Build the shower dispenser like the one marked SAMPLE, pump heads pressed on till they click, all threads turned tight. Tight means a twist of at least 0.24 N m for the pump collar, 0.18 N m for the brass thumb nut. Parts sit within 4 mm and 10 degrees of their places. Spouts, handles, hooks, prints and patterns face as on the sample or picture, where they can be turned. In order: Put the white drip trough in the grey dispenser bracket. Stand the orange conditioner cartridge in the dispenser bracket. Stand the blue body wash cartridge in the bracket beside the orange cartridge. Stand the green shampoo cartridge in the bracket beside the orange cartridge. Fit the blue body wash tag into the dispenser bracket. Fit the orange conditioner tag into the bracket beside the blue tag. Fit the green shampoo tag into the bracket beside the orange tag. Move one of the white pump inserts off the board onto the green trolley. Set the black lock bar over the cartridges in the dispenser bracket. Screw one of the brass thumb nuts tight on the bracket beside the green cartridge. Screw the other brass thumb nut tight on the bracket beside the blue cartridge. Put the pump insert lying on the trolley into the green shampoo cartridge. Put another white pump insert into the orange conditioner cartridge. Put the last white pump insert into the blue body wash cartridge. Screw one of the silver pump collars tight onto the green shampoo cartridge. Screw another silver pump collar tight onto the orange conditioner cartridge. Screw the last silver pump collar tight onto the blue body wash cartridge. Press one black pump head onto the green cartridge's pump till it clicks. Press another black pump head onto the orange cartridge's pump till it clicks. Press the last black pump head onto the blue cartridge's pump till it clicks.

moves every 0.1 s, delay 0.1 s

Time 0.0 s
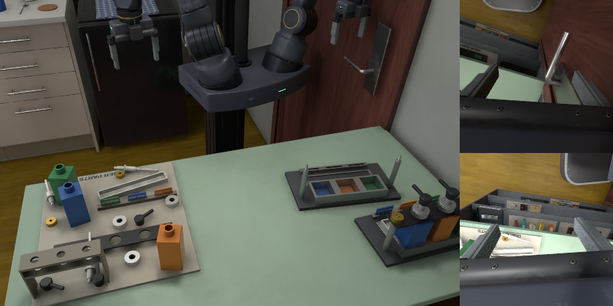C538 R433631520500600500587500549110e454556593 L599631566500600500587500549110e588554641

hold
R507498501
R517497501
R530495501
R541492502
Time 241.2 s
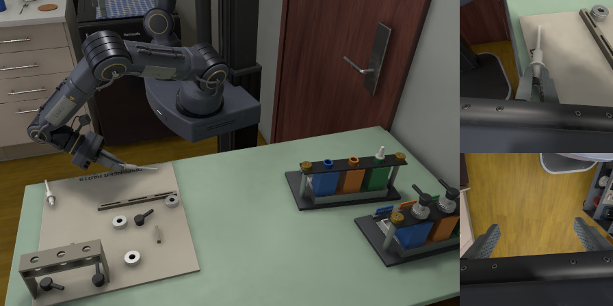C538 R385622605500600500547500412110e455557639 L423687470582558497498499400010e430598466

L523480488494496501500
L532480482489493502500
L534482479486491503500
L535484477484489504500e532475497
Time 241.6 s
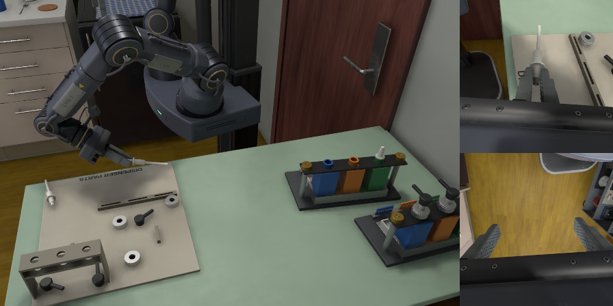C538 R385622605500600500547500412110e455557639 L434679463580560497507485401010e441587465

L535485476484489504500
L535486475484489503500
L535486475484489503500
L534487476485489504500
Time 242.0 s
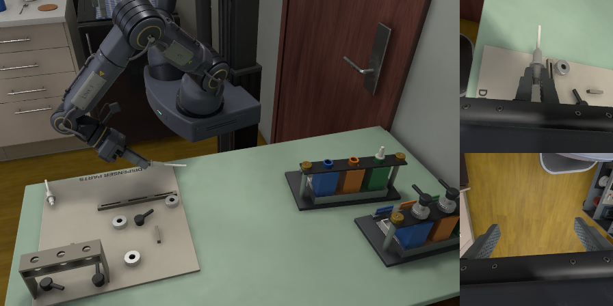C538 R385622605500600500547500412110e455557639 L449674453578563495524464410010e454578466

L535486475485489504500
L535486475485488504500
L534487476485488504500
L534487476485488504500
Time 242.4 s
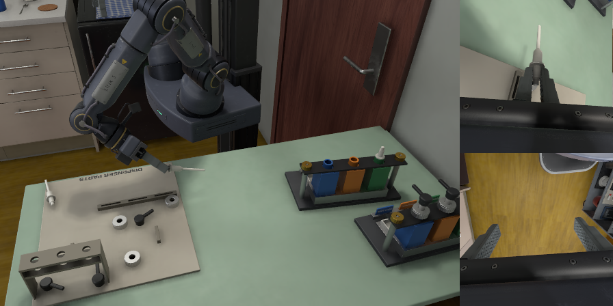C538 R385622605500600500547500412110e455557639 L462669443575566494539449423010e463572468

L535487476485488504500
L535486476485488504500
L535486476485488504500
L535486476485488504500
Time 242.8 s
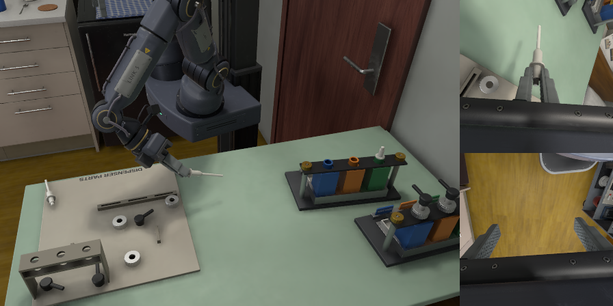C538 R385622605500600500547500412110e455557639 L476664433572569493554438444010e473567472

L536486476485488505500
L535486479486488505500
L537485480486487505500
L538485482487487504500
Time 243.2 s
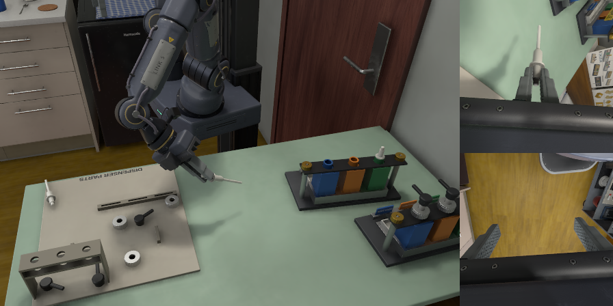C538 R385622605500600500547500412110e455557639 L493657422568573491569433472010e483562477

L538485484487487504500
L539485487486487505500
L540484490486487505500
L541484493487487505500
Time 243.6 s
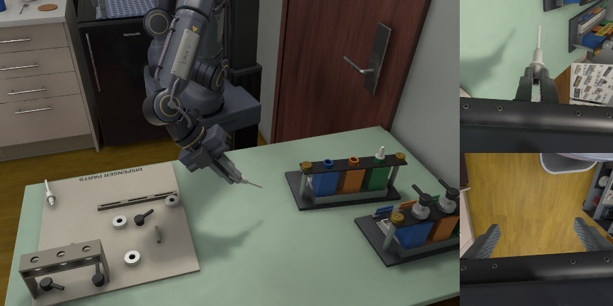C538 R385622605500600500547500412110e455557639 L509651416565576489576435499010e489559482

L541484495487487505500
L540484499487487505500
L541484503487486505500
L541484507488486505500
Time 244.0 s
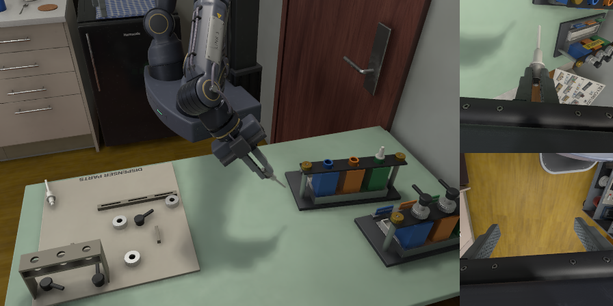C538 R385622605500600500547500412110e455557639 L526645415561578487578443526010e494557488

L541484511488486505500
L538485514488486505500
L538485517488485506500
L536486520488486506500
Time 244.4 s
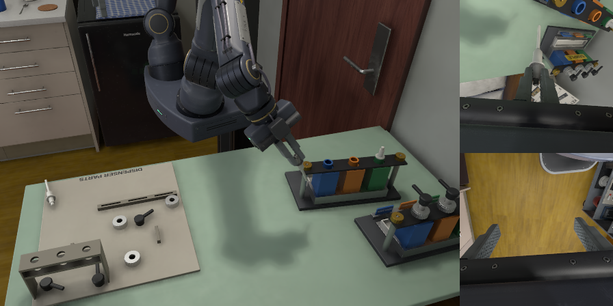C538 R385622605500600500547500412110e455557639 L543639420557581486574456551010e497554496

L536486523488486505500
L535486525489485505500
L535487525489485506500
L535487524489485506500
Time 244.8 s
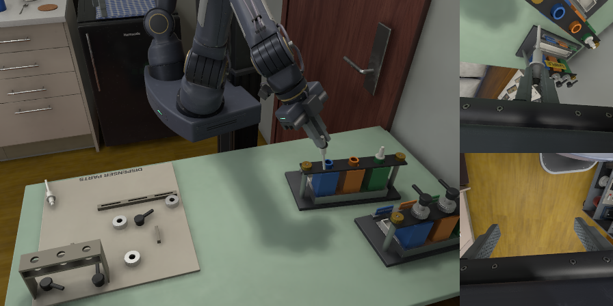C538 R385622605500600500547500412110e455557639 L556634429554583485565470570010e498553503

L534488525489485506500
L535488526489485506500
L535491525490485506500e496499500
L534496525490485506500
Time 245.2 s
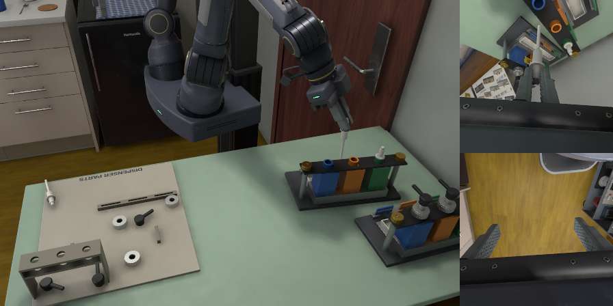C538 R385622605500600500547500412110e455557639 L571629439550585482550488586010e498552508

L531503522491486505500
L521511516494491503500
L512515509
L504511503
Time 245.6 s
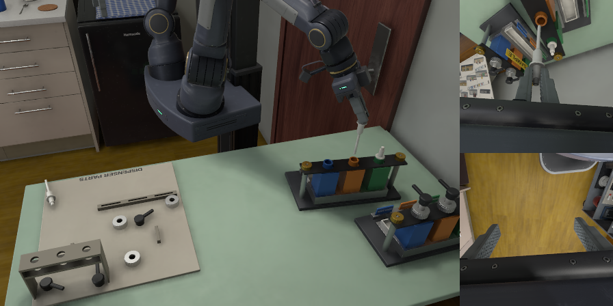C538 R385622605500600500547500412110e455556639 L582633447548586481536501593010e497553503

L501503501500500500500
L499500500
hold
hold
hold
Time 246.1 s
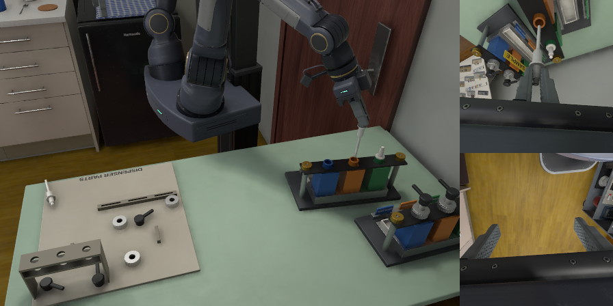C538 R385622605500600500547500412110e455556639 L583634447548586481536501593010e497553502

hold
L498500500
hold
hold
hold
